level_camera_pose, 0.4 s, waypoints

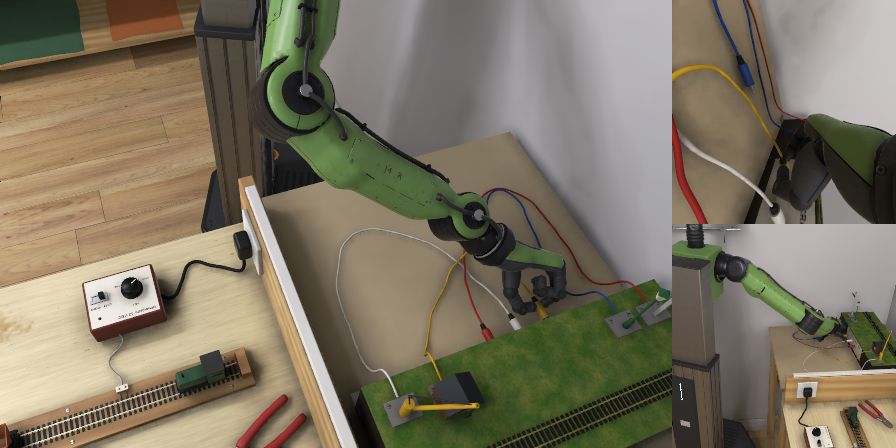R 375 799 384, 33 69 -65, 92 -8 38, 3, tips 18 34 106, 19 58 108, 6 45 64, -10 43 56. Base. Camera 841, 6 83 55, 100 -7 0
R594700346533569435592492538003t500500500i500500500m500500500r500500500 B500500500

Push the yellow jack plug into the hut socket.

R594700345534569436592490538000t499503498i501494497
